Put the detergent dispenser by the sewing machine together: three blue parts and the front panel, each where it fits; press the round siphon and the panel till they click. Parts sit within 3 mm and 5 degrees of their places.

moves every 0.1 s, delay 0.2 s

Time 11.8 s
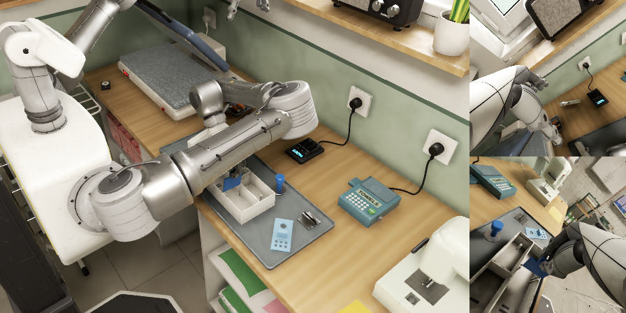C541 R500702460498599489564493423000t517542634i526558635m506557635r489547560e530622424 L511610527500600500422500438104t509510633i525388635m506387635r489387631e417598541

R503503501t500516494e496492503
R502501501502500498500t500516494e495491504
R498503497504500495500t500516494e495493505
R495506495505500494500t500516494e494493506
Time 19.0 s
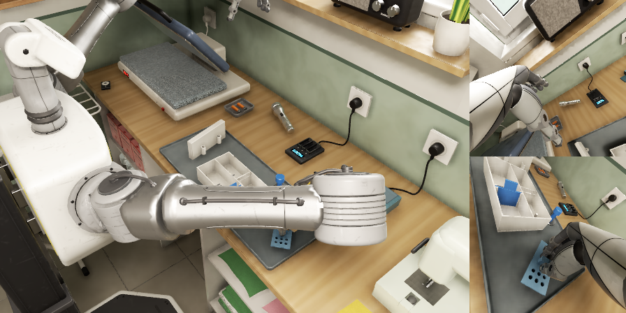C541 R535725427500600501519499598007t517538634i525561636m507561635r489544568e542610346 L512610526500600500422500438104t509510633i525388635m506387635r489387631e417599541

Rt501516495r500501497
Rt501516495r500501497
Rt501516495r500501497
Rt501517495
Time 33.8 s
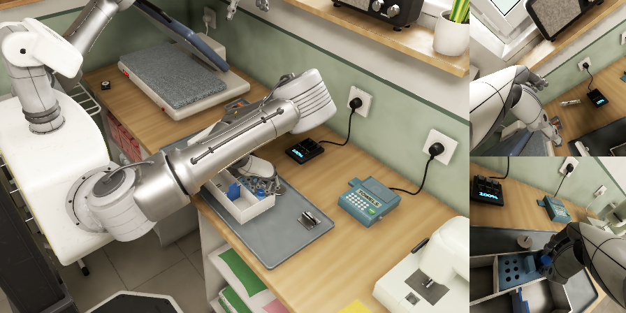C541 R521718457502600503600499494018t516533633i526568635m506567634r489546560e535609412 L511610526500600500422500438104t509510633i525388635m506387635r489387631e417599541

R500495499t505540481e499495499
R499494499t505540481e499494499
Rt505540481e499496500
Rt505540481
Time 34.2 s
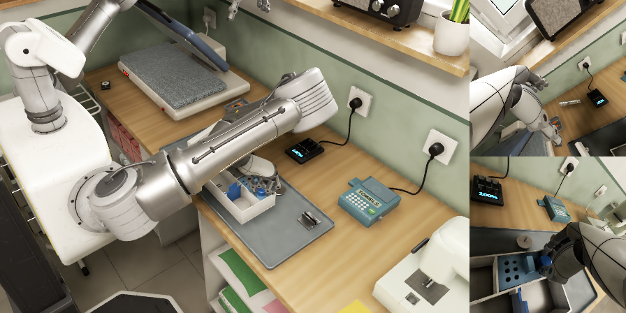C541 R521717457501600502600499494018t516533634i526568635m507567635r489546560e534608411 L512610527500600500422500438104t509510633i525388635m506387635r489387631e417599541

R499497499t505540481
Rt505540481
Rt505540480
Rt505540480m499480490
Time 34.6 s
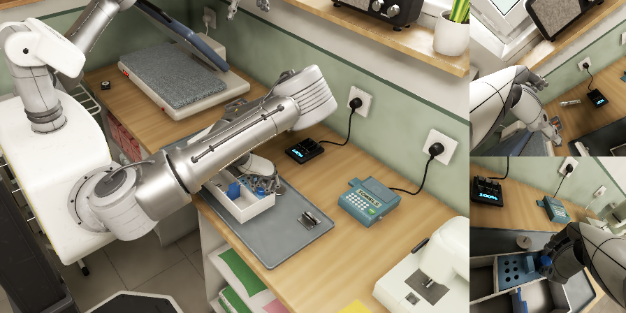C541 R521717457501600502600499494018t516533634i526568635m507567635r489546560e534607411 L511610526500600500422500438104t509510633i525388635m506387635r489387631e417598541

Rt505540480
Rt505540480 Lr499514501
Rt505540480 Lr498542493
Rt505540480 Li501500500r500565465
Rt505540481 Lr501551445
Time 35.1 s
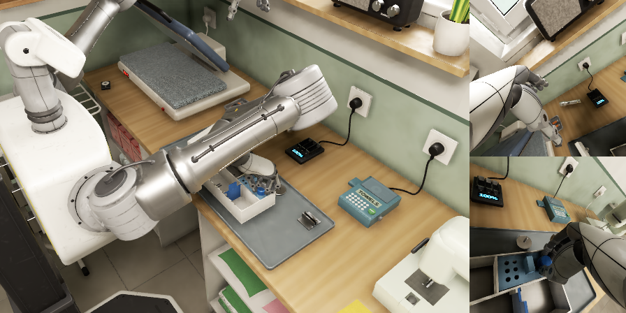C541 R521717457501600502600499494018t516533633i526568635m506567635r489546560e534607411 L511610526500600500422500438104t509510633i525388635m506387635r488390632e417598541

Rt505540481 Lr502525454
Rt505540480
Rt506540480 Lr501501493
Rt506540480 Lt500497501i500501501m500501500r500499495
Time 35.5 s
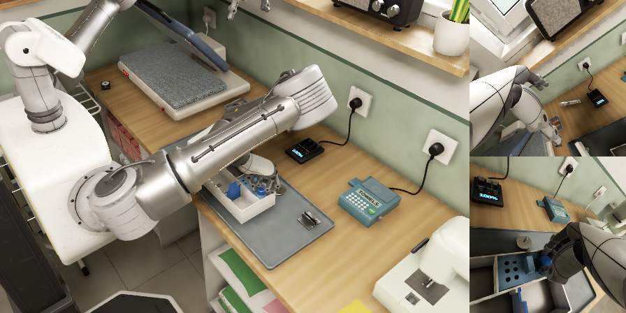C541 R521717457501600502600499494018t516533634i526568635m506567635r489546560e534607411 L511610527500600500422500438104t509510633i526388635m506387635r488457581e417598541

R499500499t506540480 L497505498500502500500t501494501i500505501m500504500r500499496
R499503499t505536485i497480493m500482492 L494513498500506500500t501491501i500508501m500508500
R499503499t502518495i499491498m500492497 L489525499500511500500t502490500i500509500m500510500
Rt500499500i499500500m499500500 L485536500500516500500t502491499m500510500
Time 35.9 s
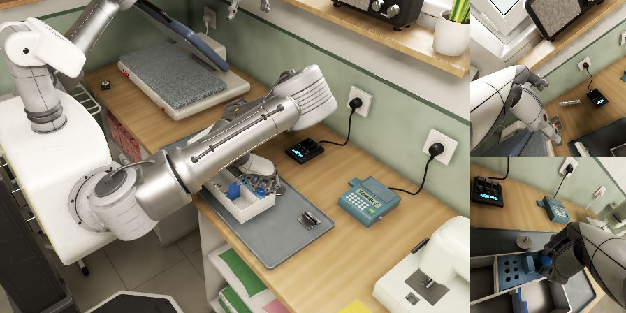C541 R521717457501600502600499494018t516533633i526568635m506567635r489546560e534607412 L511611526500600500421500438101t509507634i526390636m506389635r489457572e416599542

Ri499500500m499500500 L481547500499520500500t501491500m500510500
Ri499500499m500500499 L479554499499523500500t501491500i500503499m500511500e466537521
Rt500500499i500500499m500500499 L478556498499525499500t502490500i500507499m500511500e465537518
Rt500499499i500501499m500501499 L477557498499525500500t502490500i500510500m500511500e465537515
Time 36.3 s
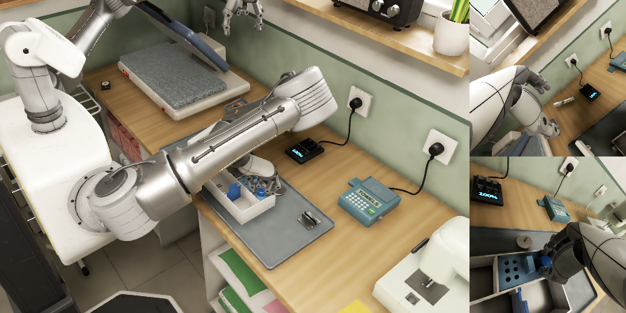C541 R521718457501600503600499494022t515531634i526570636m506569635r489546560e534607412 L506625526500600500410500457078t511495634i526400636m506401635r489457571e407609549

R499493499t499494500i500505500m500505500r500499502 L477558498499525500500t502490500i500510500m500511500e466537512
R500484499t499495501i499505500m501507500r500499505 L478558498499525500500t502491500i500510500m500511500e467534509
R504474494500494500500r500497507 L478557498499525500500t501492500i500511500m500505500e471533506
R509468486500485500500t500500501i500501500m501501501r500498507 L478558498500525500500t500498500i500511500m500504500e473531504
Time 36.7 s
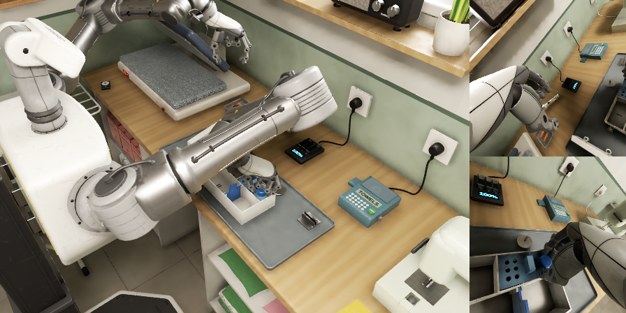C541 R521717457501600502600499494026t515529633i526572635m506571635r489546560e534607411 L497650526500600500400500491054t513483634i526410636m506416635r489457571e392624555

R517460478499476500500t500501500i500499500r500499506 L478558498500525500500t500498500i500505500
R521456472499470500500m500498500 L479557497499524500500t500501500m500501500
R522454469499466500500 L479557497499524500500t500492499i500503499m500505499r500500498
R523453470499465500500r500500501 L479557498500524500500t500499500i500502500m500501500r501500500
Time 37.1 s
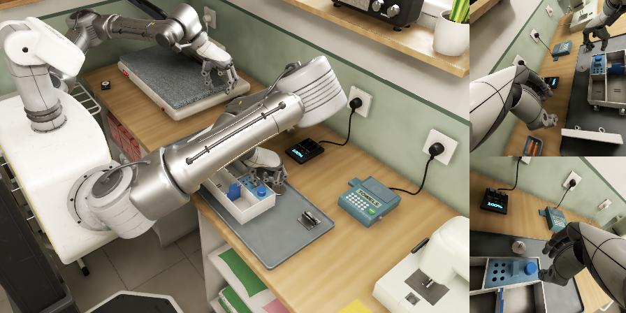C541 R525704453501600502599499513033t515526634i526575635m507576636r489543569e535595397 L488674526500600500404500527038t514477634i526423636m506423635r489457571e380636557

R521457472499469500500e485484410 L481551499500521500500t500497500i500503500m500502500r501500500
R518462476500473500500e485497421 L485544499500517500500t500502500i500499500m500498500r500500501
R514471483500479500500e491511439 L491534499500511500500t500501500i500499500
R511479488500485500500 L495526499500506501500i500499500
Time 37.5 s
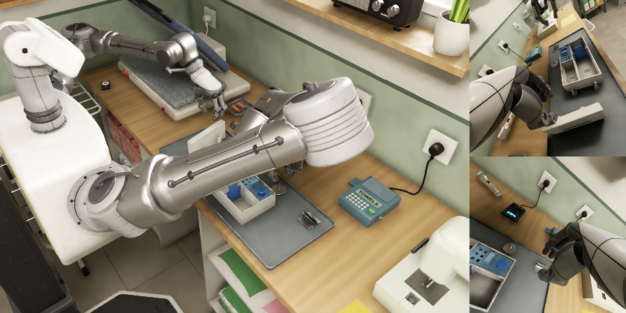C541 R534685441500600501581500558031t515527634i525574635m507575635r489544571e533584358 L479698525501600500418501558032t515473634i526424635m506425635r490457571e373647556

R506489493500492501500 L498516500
R502496497 L499506500
R499499499
R499499499500500500500
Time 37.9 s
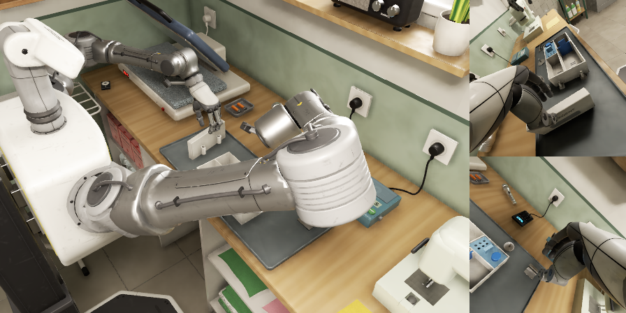C541 R539676436500600501566499575031t515527634i525574635m507575635r489544571e529587338 L477709525500600499425501566034t515474634i526424635m506424635r489457571e373653556

R499499499
hold
hold
L499498499
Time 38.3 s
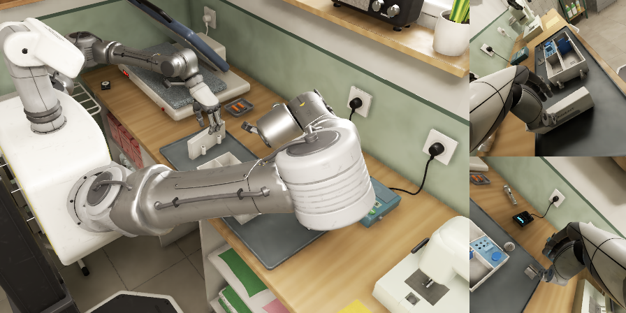C541 R539676435500600501565499576031t515527634i525574635m507575635r489544571e529587337 L477710525500600499425500566034t515474634i526424635m506424635r489457571e373653556

hold
L499498499
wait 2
L499504500501501499500
L498509501
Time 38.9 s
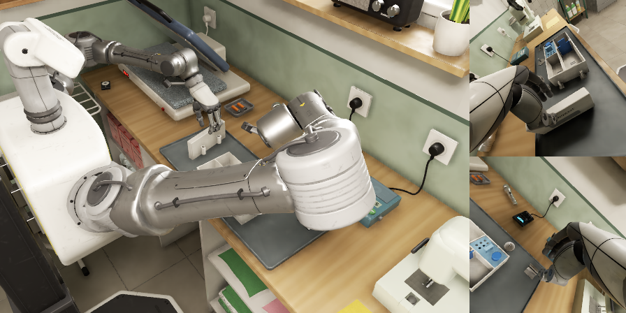C541 R539676435500600501565500576031t515527634i525574635m507575635r489544571e529587337 L477709525500600499425500566034t515474634i526424635m506424635r489457571e373653556

L498513501
L499514500t500499500i500501500m500501500
L500512500t501496500i500505500m500504500
L499508500
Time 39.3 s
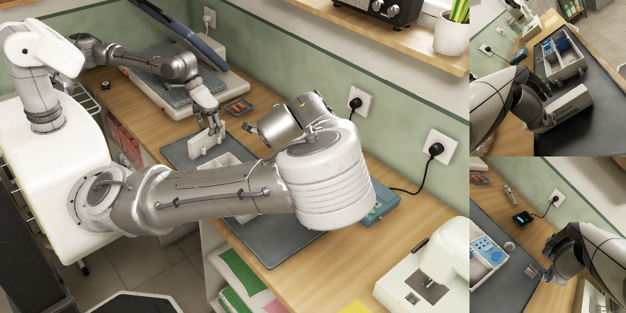C541 R539676435500600501565500576031t515527634i525574635m507575635r489544571e529587337 L476713525501600500426500567034t515474634i526424635m506424635r489457571e373654555

Li500505500m500504500
L499501499t500497500i500505500m500504500
Li500505500m500504500
Lt500497500i500505500m500504500
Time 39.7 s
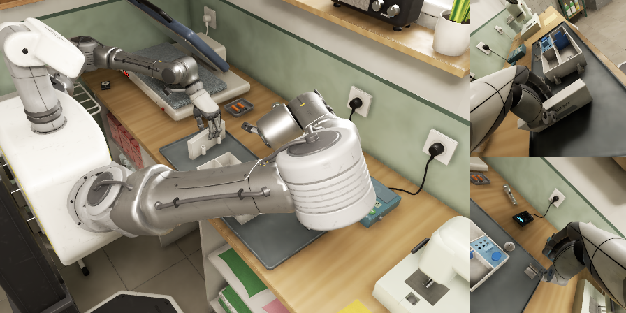C541 R539676435500600501565500576031t515527634i525574635m507575635r489544571e529587337 L476717525501600500426500567026t515470634i526429635m506428635r489457571e373656555

Lt500497500i500505500m500504500
L499498499t500502500i500501500m500504500
L499495499m500504500
L499492499t500501500m500505500
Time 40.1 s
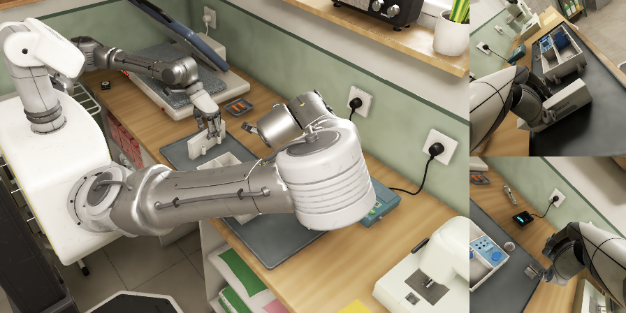C541 R539676435500600501565500576031t515527634i525574635m507575635r489544571e529587337 L476717525501600500426500567019t515469634i526434636m506433635r489457571e373657555

L499490499t500499500i500501500m501500500
L499491500t501491499i499504499m500502499r500500499
L499493500t502483496i499508498m500505497r500500497
Lt502479494i498510497m499509496
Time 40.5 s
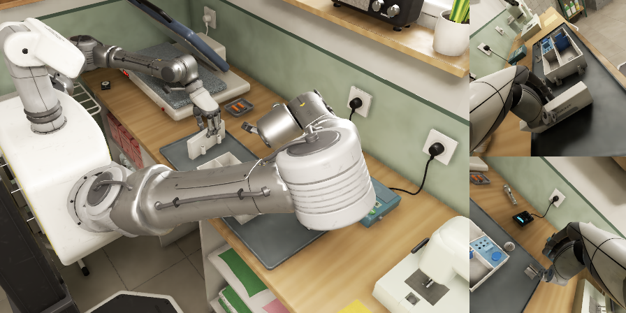C541 R539676435500600501565500576031t515527634i525574635m507575635r489544571e529587337 L476714525501600500426500567020t515471634i526434636m507436636r489457571e373655555

Lt502481494i498510496m499509495r500500497
L500499499t502481494i498512496m499511495r500500497
Lt501481494r500500497
L499501499t501480494m500510496r500500497
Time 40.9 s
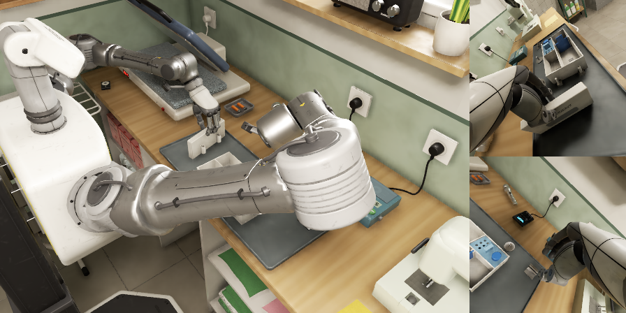C541 R539676435500600501565500576031t515527634i525574635m507575635r489544571e529587337 L476713525501600500426500567016t516468634i525436636m507436635r489456568e373655555

L499502499t501485496i499508497m500507497
Lt500495499i499503499m500502499r500500501
Lt500500499i500499500m499500500
Lt500501500m499499500
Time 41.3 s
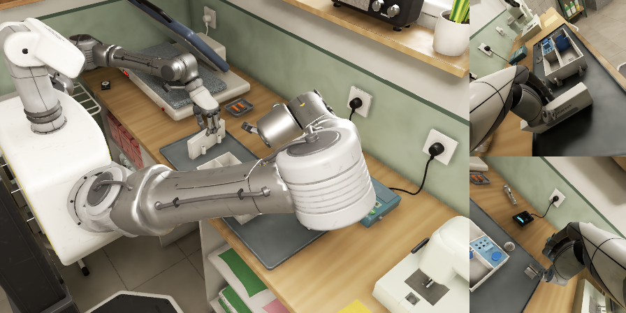C541 R539676435500600501565500576031t515527634i525574635m507575635r489544571e529587337 L476714525501600500426500567016t515468634i526436635m507436635r489456564e373655555

Li500499500
Lt500501500i500499500m500499500
Lt500502500i500497500m500497500
Lt499504500i500493500m500493500r500500502
Lt500503500m501494500r500500503
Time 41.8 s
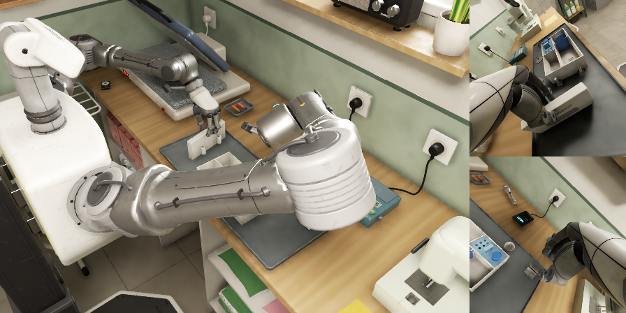C541 R539676435500600501565500576031t515527634i525574635m507575635r489544571e529587337 L476714525501600500426500567020t515471634i526434636m506434635r489456566e373655555

Lt500501500m501496500r500500504
L499500500t500498500r500500503
L499503500m500499500
L499505500500499500500r500500501
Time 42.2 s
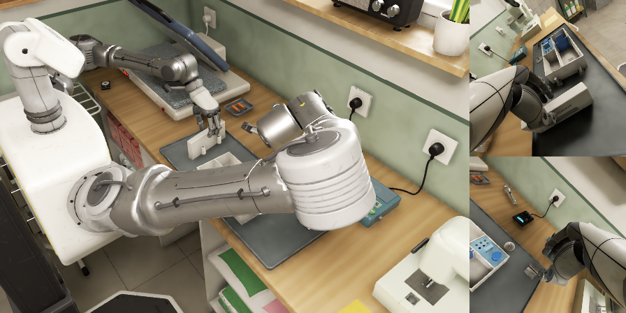C541 R539676435500600501565500576031t515527634i525574635m507575635r489544571e529587337 L476714525501600500426500567030t515474634i526428636m507428635r489457569e373655555

L499506500
L499506500
hold
hold
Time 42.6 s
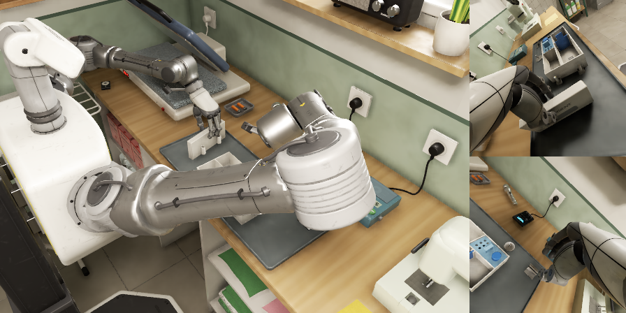C541 R539676435500600501565500576031t515527634i525574635m507575635r489544571e529587337 L476716526501600500425500566028t515472634i526427636m507427635r489457571e373656555

hold
Lt501496500i500504500m500504500
Lt501495500i500506500m500505500
Lt501495500i500506500m500505500
Lt501496500i500506500m500505500
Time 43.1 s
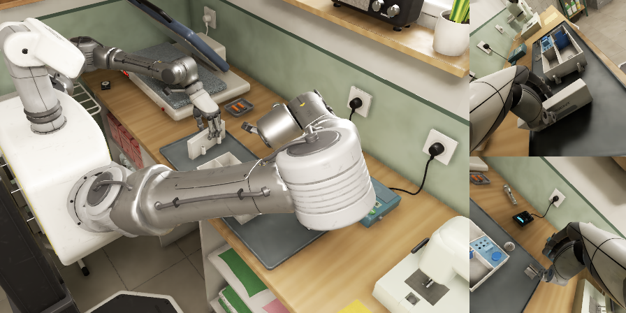C541 R539676435500600501565500576031t515527634i525574635m507575635r489544571e529587337 L476717526501600500425500566027t515471634i526428636m507428635r489457571e373657555

Lt500501500i500502500m500505500
Lm500502500
Lt501491497i499505498m500502498r500500499
L499500500t502482495i499508497m500505497r500500497
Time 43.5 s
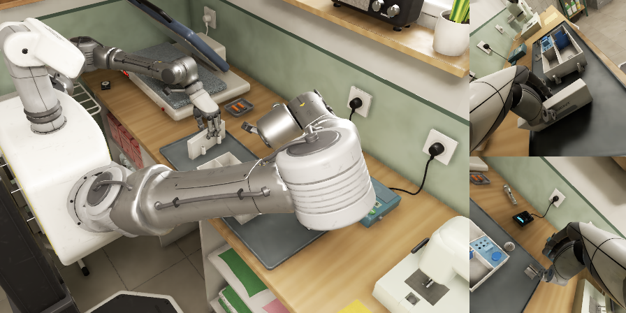C541 R539676435500600501565500576031t515527634i525574635m507575635r489544571e529587337 L476717526501600500425500566019t515468635i526434636m507434636r489457571e373657555

Lt502477493i498510497m499508496
Lt502479494i498510497r500500497
Lt502480494r500500497
Lt502480493r500500497
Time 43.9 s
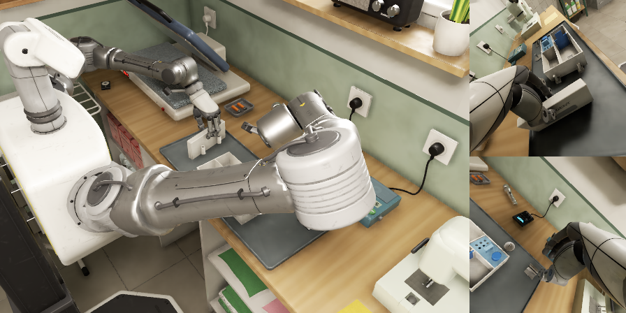C541 R539676435500600501565500576031t515527634i525574635m507575635r489544571e529587337 L476717526501600500425500566016t516466634i526435635m507434635r489457569e373657555

Lt502480493i499511496r500500497
Lt502480493r500499497
L500497499t501481493m500509496r500499497
L500494499t501481494r500499497
